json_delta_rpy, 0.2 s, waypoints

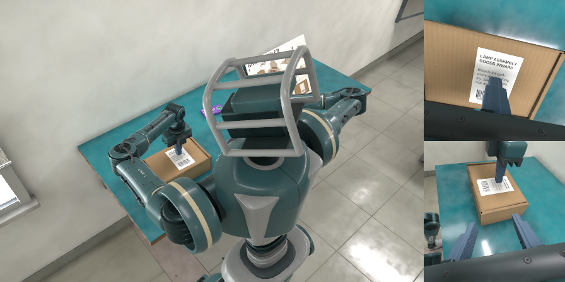R 410 -205 165, 33 74 -58, 94 -18 30, 60. L 493 -27 105, 0 1 -100, -3 -100 -1, 0. Base. Camera -338 438 1128, 56 -43 -71, -61 -79 0

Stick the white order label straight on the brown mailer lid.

{"right": {"position": {"x": -6.3, "y": -45.4, "z": 14.2}, "rotation": {"roll": -3.5, "pitch": 9.5, "yaw": -6.2}}, "left": {"position": {"x": -10.5, "y": 0.6, "z": -10.2}, "rotation": {"roll": 0.4, "pitch": 0.1, "yaw": 0.2}}, "base": {"forward": 0.1, "left": 0.0, "turn_left": 0.0}}
